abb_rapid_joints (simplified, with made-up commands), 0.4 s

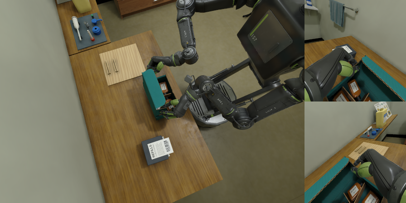R joints 69 27 -84 104 8 -93 156, 596 -81 945, 72 36 -60, 46 -89 1, 0, tips 18 44 123, 16 57 126, 6 45 63, -10 42 57, -22 41 52. L joints 32 12 -37 108 -22 -89 115, 590 121 943, 73 -31 -60, -41 -91 -3, 0, tips 18 -42 123, 18 -57 127, 6 -55 124, -10 -41 56, -22 -42 51. Torso joints 398. Base. Camera 685 280 1631, -8 -30 -95, -96 30 -1
T_ROB_R: MoveAbsJ [68.6,26.5,-84.3,104.2,8.4,-92.7,155.8], v10, fine, tool0;
T_ROB_R: g_MoveTo 0.0;
T_ROB_R: Set_thumb [18.2,43.6,123.3];
T_ROB_R: Set_index [15.9,57.4,125.9];
T_ROB_R: Set_middle [6.5,44.8,63.5];
T_ROB_R: Set_ring [-10.0,41.5,56.9];
T_ROB_R: Set_little [-21.6,40.8,51.6];
T_ROB_L: MoveAbsJ [31.9,11.9,-37.2,107.6,-22.2,-89.1,115.0], v10, fine, tool0;
T_ROB_L: g_MoveTo 0.0;
T_ROB_L: Set_thumb [17.7,-41.9,123.2];
T_ROB_L: Set_index [17.6,-56.9,127.1];
T_ROB_L: Set_middle [6.0,-54.5,123.9];
T_ROB_L: Set_ring [-9.6,-41.2,56.5];
T_ROB_L: Set_little [-21.8,-41.6,51.3];
Set_torso [398.2];
Set_base [0.0,0.0,0.0];

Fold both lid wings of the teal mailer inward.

T_ROB_R: MoveAbsJ [64.4,27.9,-84.9,107.6,0.1,-90.7,157.2], v50, fine, tool0;
T_ROB_R: Set_thumb [15.9,62.2,114.8];
T_ROB_R: Set_index [20.8,29.3,112.9];
T_ROB_R: Set_middle [6.4,44.7,63.3];
T_ROB_R: Set_ring [-10.2,42.7,55.8];
T_ROB_R: Set_little [-21.7,42.0,50.5];
T_ROB_L: MoveAbsJ [29.9,12.8,-41.5,109.1,-26.8,-88.0,120.5], v50, fine, tool0;
T_ROB_L: Set_thumb [15.0,-61.1,114.2];
T_ROB_L: Set_index [19.6,-35.3,118.9];
T_ROB_L: Set_middle [5.6,-47.5,121.1];
T_ROB_L: Set_ring [-10.6,-43.1,55.7];
T_ROB_L: Set_little [-21.5,-41.5,51.4];
Set_base [0.1,0.0,0.0];
